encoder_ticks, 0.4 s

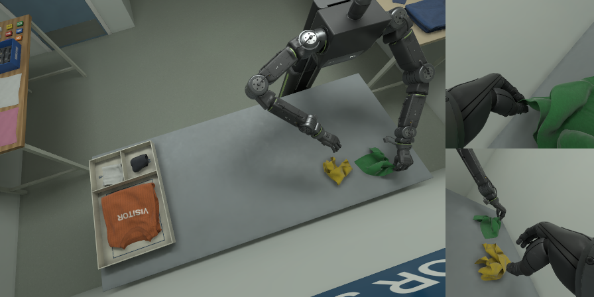R joints 75 70 -97 116 71 -14 5, 501 -180 201, 25 28 -93, 63 68 37, 41, tips 13 12 105, 18 65 105, 4 66 106, -10 66 102, -24 67 92. L joints 55 31 -84 58 -22 -10 97, 696 166 59, 45 -15 -88, -83 29 -47, 0, tips 12 -32 106, 17 -42 105, 4 -40 106, -11 -38 102, -23 -40 92. Torso joints 800. Base. Camera 731 -743 1187, -36 3 -93, 27 96 -7
2896,2847,945,3366,2859,1888,2101,41,13,12,105,18,65,105,4,66,106,-10,66,102,-24,67,92,2679,2396,1092,2710,1800,1931,3146,0,12,-32,106,17,-42,105,4,-40,106,-11,-38,102,-23,-40,92,800,0,0,2048

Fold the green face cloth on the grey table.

2896,2847,945,3366,2858,1887,2102,41,13,12,104,18,65,105,4,66,105,-10,66,102,-24,67,92,2842,2528,913,2987,1963,1765,3139,0,15,-53,98,16,-31,101,4,-34,103,-11,-38,102,-23,-40,92,800,0,0,2048
